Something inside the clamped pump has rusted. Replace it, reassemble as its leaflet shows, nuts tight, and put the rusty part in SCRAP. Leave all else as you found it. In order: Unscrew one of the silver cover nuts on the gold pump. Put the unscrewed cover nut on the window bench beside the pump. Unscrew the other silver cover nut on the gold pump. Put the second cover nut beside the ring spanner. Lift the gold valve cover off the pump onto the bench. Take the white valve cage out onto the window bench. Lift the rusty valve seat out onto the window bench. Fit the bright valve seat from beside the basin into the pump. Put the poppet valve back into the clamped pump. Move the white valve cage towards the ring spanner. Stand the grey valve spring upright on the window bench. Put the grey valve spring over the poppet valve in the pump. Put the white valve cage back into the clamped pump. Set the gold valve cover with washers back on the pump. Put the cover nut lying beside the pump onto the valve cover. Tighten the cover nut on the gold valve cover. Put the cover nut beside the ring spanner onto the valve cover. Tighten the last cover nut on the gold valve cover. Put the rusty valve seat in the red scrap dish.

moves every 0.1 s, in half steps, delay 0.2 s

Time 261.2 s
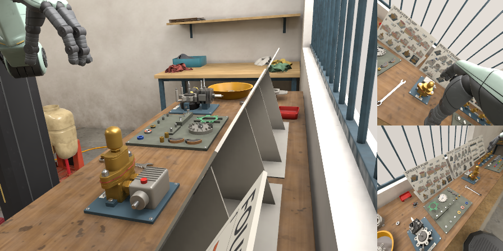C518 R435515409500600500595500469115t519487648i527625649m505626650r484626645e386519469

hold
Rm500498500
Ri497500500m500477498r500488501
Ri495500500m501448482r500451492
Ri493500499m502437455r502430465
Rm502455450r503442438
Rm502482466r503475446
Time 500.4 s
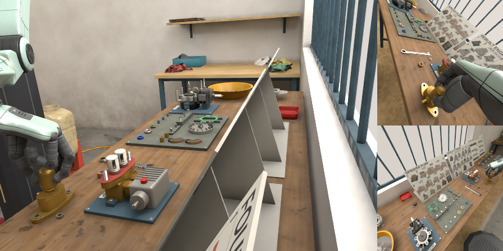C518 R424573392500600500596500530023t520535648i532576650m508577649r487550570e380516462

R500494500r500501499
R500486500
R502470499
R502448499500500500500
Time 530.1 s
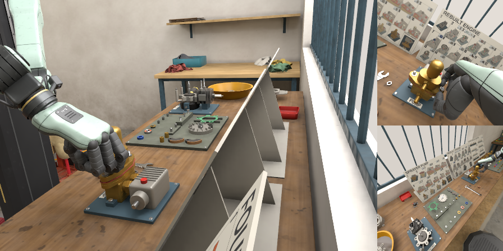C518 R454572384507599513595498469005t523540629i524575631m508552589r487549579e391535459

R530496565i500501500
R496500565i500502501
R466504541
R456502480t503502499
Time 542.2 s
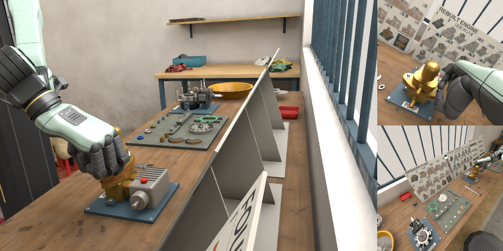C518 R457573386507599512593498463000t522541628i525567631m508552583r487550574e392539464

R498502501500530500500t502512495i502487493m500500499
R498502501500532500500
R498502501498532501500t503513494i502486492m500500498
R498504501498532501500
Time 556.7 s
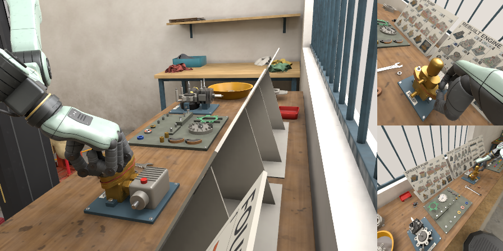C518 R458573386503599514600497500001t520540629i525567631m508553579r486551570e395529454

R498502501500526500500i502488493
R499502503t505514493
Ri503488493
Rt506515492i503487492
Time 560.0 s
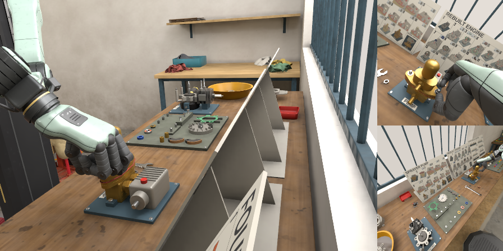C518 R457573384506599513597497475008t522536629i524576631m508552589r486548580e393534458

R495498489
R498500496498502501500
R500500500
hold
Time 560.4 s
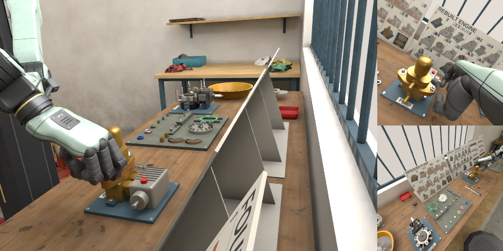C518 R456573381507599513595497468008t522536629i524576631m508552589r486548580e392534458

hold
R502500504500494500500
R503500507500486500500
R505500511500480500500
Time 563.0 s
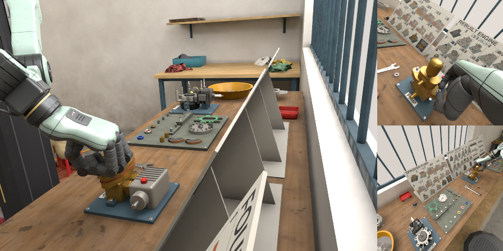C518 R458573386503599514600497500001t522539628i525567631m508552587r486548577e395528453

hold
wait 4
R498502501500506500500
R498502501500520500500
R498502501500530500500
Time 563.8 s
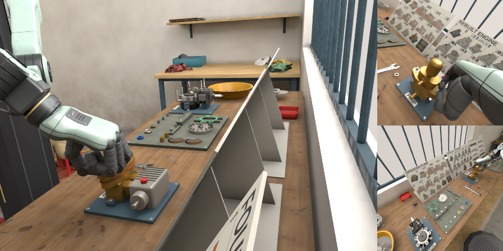C518 R458573386503599514600497500001t522539628i525567631m508552585r486549576e395528453

R496502502500532500500
R496502502500532500500
R498502501500532500500
R498502501500534500500t501504499
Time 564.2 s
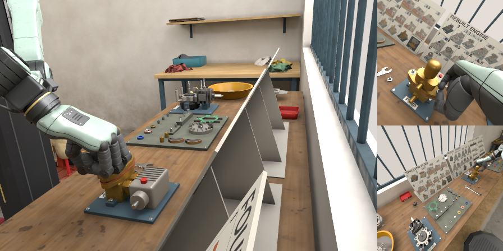C518 R458573386506599513598497478000t522540628i525567631m508552585r486549576e393535460

R496502502500534500500i501495497
R496502502500532500500t501505498i501494497m500500499r500500499
R498504501498532501500
R498504501498526501500t502506498i501493496m500500499
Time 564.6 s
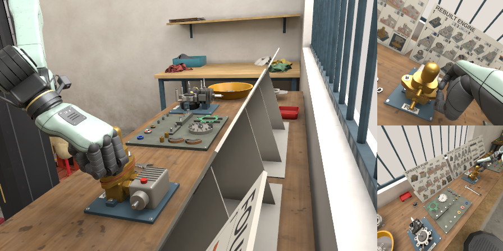C518 R457573386509599512589497454000t521540628i525567631m508552585r486549576e391541466

R499502503500512500500
Rt503508497i502492495m500500499r500500499
hold
hold
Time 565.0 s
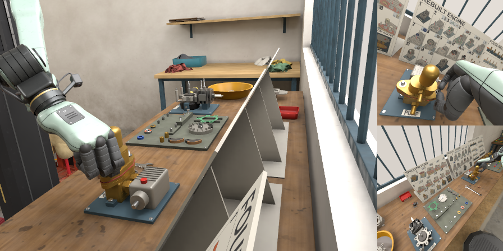C518 R457573386510599510581497442001t521540628i525567631m508553584r486549575e391543469

Rt501504498i500495497
Rt499500500i499500500r500500501
Rt500499500
Ri500501500
Rt500498500i500501500
Rt500498500i500502500
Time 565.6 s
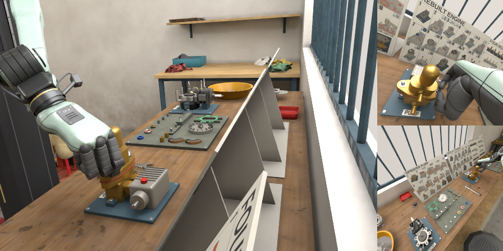C518 R457573386510599510581497442001t521540628i524568631m508553583r486549575e391543469

Rt500495500i499506500m500500501
R500500500t501497500i499508500m500500503r500499502
Rt501499500i499505500r500499503
Rt501502500m500500503r500500504
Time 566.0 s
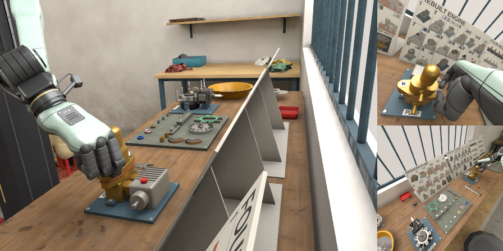C518 R457573386510599510581497442008t521536628i524574631m508552585r486549575e391543470

Rm500500503r500500503
hold
R500498500500492500500m500500502
R502498499500478500500
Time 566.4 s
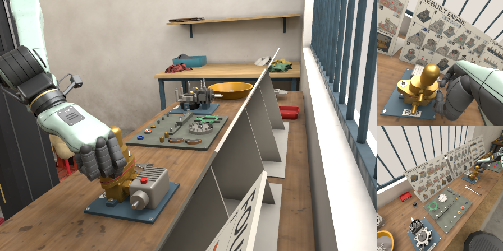C518 R457573386510599510581497442007t522537628i524576631m508552589r486548579e391543469

R502498499500470500500
R502500499500468500500
R502498499500466500500
R501498502502466499500
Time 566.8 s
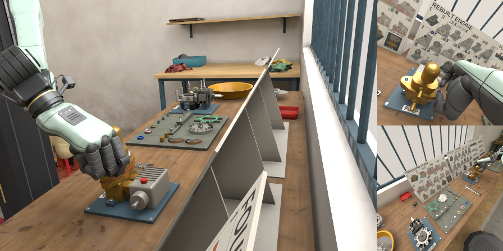C518 R457573386508599511592497460007t522538628i524576631m508552589r486548580e392539464

R501500502502466499500
R502500499500466500500
R502498499500476500500
R500498500500490500500
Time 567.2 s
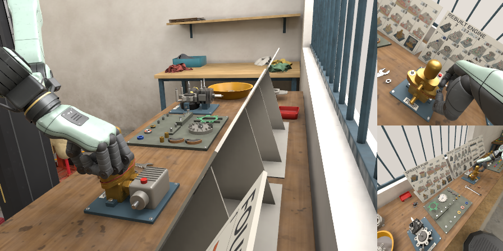C518 R457573386505599513599497486007t522538628i524576631m508552589r486548580e393533457

hold
R501500502500500500500
hold
R500500500
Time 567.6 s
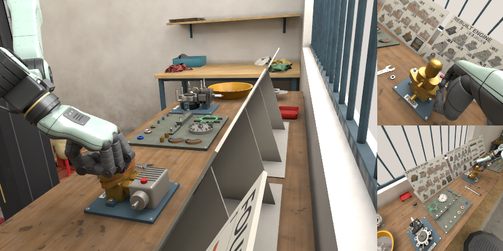C518 R458573387504599514600497490007t522538628i524576631m508552589r486548580e394531456

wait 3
Rt500502500i501496500
Rt500503500i501495500
Rt500503500i501495500
Rt500503500i500495500
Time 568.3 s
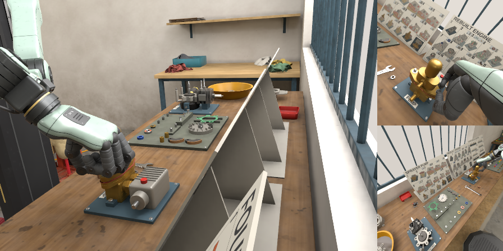C518 R457573386504599514599497490005t522539628i524574631m508552589r486548580e394531456

Rt500498500i500495500
Ri501495500
Rt500499500i500499500
Rt500504499i500497498m500500499r500500499
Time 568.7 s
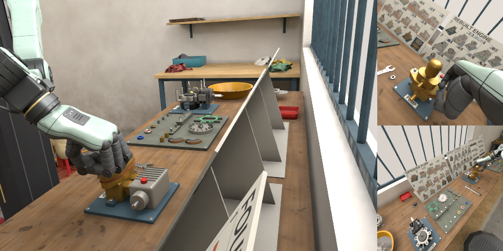C518 R457573386504599514599497490001t522540628i524568631m508552589r486548580e394531456

Rt500505499i500497498m500500498r500500498
Rt500505499i501496498m500500497r500500497
hold
Rt501505498i501495498m500500498
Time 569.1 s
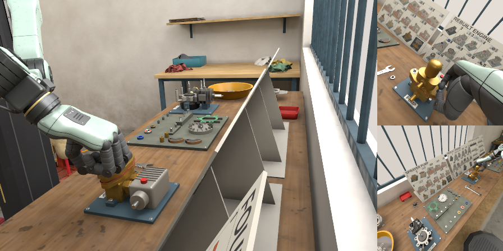C518 R458573386504599514599497490000t522540629i525567631m508552588r486548578e394531456

Rt501506497i501494497m500500498r500501499
Rr500501498
hold
Rt501508497i502493496m500500499
hold
Rt501509496i502492495m500500498r500500499
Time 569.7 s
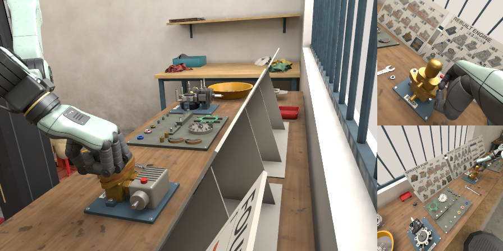C518 R457573386504599514599497490000t522541629i525567631m508552585r486549575e394531456

hold
Rt501510496i501490495r500500499
hold
Rt501511495i501489494m500500499r500500499
hold
Rt501512494i501488493m500500499
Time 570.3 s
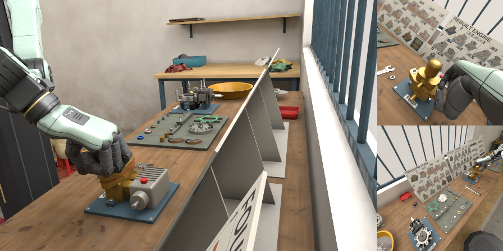C518 R457572386504599514599497490000t522541629i525567631m508552582r486549573e394531456

hold
Rt502513493i503487492m500501499r500501499
hold
Rt502514493i503486492m500500499r500501498
R501504502
Rt501516492i501485491m500500499
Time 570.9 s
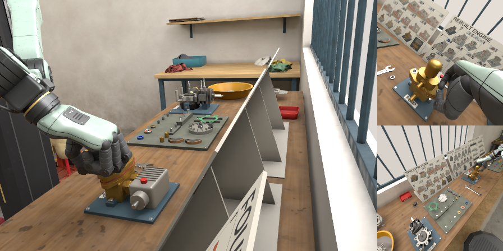C518 R457573386504599514599497490000t523541629i527567631m508553581r486550572e394531455

R501506502
hold
Rt503517491i504484490m500500499r500500499
hold
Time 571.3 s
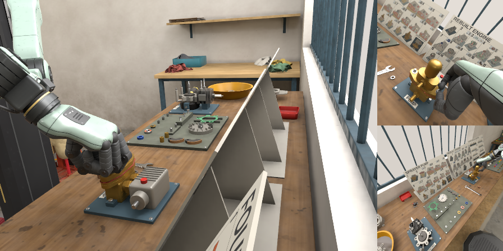C518 R457572386504599514599497490000t522541629i524567631m508553580r486551571e394531455

Rt503518490i504483489m500500498
hold
Rt503519489i504482488r500500499
hold
Rt503521489i504481488m500501499
hold
R500506500500502500500t503522488i504480487r500501499
R500506500500514500500
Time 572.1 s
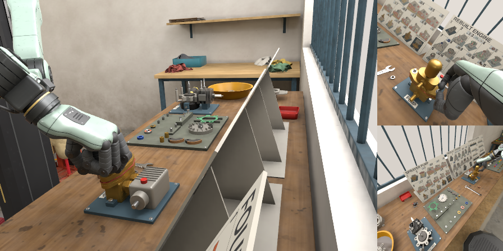C518 R457572386504599514599497490000t522541629i525567631m508554577r486551569e394531455

R500506500500526500500t504522487i504479486m500500499
R498506501500532500500
R498506501500534500500
R497506499500534500500
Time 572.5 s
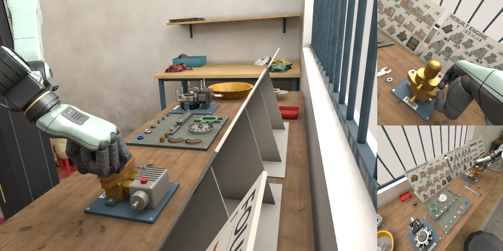C518 R457572386506599513597497477000t521541629i525567631m508554577r486552568e392536460

R497506499500534500500
R498506501501534502500
R498506501501534502500
R498506501500536500500
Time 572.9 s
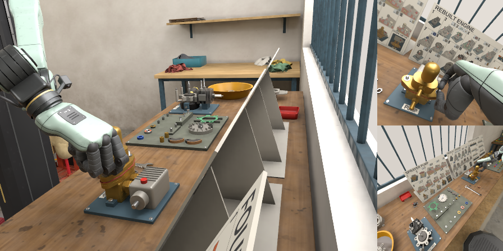C518 R457572386509599511588497453000t520541629i525567631m508554576r486552568e391541467

R498506501500534500500
R498506501500520500500
R500506500
hold
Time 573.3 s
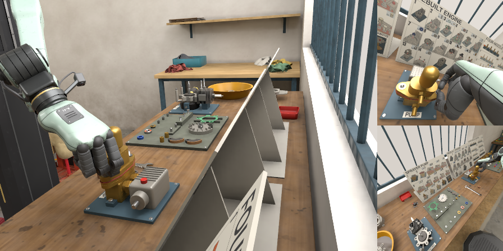C518 R457572386512599509575497434000t519541629i525568632m508554576r486552568e391545472

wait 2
R500504500t504512494i502488493
R500502500t499500500i500499500
Rt500499500i500501500
hold
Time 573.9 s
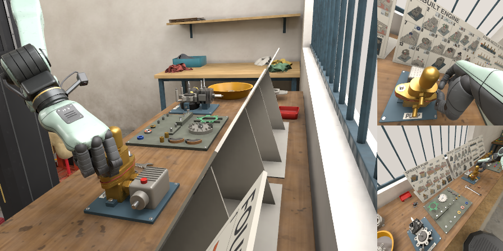C518 R457572386512599509574497433000t520541629i526567632m508554576r486552568e391545472

Rt500498500i499502500
R500498500t500498500
R500486500t500495500i499506500m500500501r500500501
R499476498t501494500i499508499m500499506r500498505
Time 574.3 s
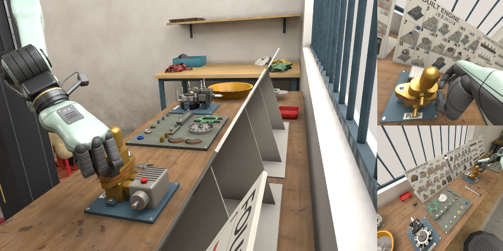C518 R457573386512599509574497433003t520540629i525569632m508554576r486552568e391545472

R497476497500490500500t502496500m500498509r500499506
R493480494500480500500t502500500m500498509r500499507
R492482492500474500500m499500507r500499506
R493484490500472500500t501501500r500498505
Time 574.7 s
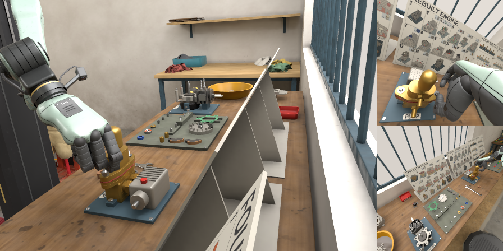C518 R456568386511599509577497437011t521534629i524577631m508552584r486550573e391543469

R492488492500476500500
R494490496500482500500m500500501
R497496499500490500500
R499498498
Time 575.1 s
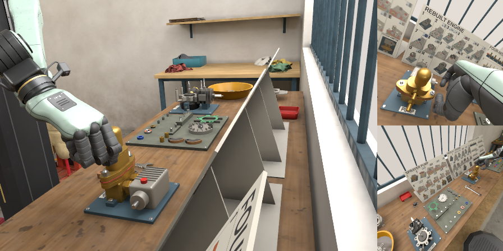C518 R454565384509599511588497453010t522536629i524577631m508553589r486548579e391539463

hold
hold
hold
hold
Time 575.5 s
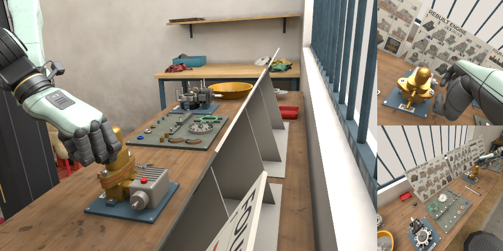C518 R454565384509599511589497455010t522536629i524577631m508552589r486548579e391538462

hold
R501502502
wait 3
R500484500498496501500
R501462502496492502500
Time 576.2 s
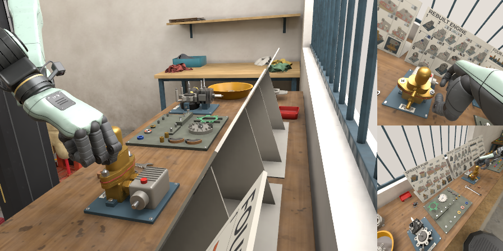C518 R454565384509599511589497455010t522536629i524577631m508552589r486548579e391538463

R501436508492486501500
R504422520486480502500
R509434540482476503500
R512458558482474503500
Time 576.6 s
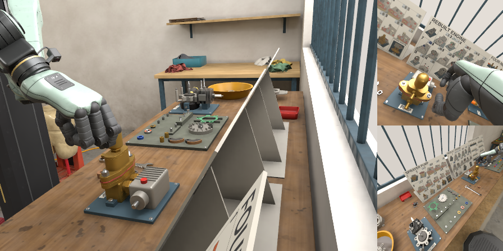C518 R455553386507600505593495464010t522536629i524577631m508552589r486548579e392536461

R514480572482472503500
R515494581482472503500
R517502584483472505500
R517502584483472505500
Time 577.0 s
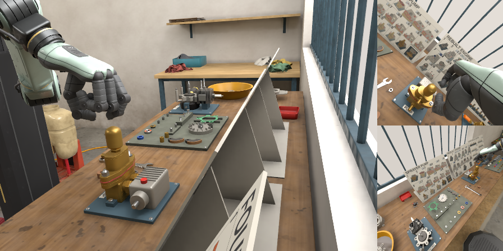C518 R457547400505599490599494485010t522536629i524577631m508552589r486548579e394541468

R516508582482472503500
R514520577484474503500
R512544562488480503500
R507568543493486503500
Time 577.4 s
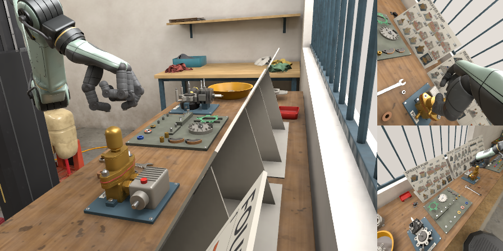C518 R461549417505597477600496506010t522536629i524577631m508552589r486548579e394548480

R505586522496492502500
R501598508
R499602503
R500596500
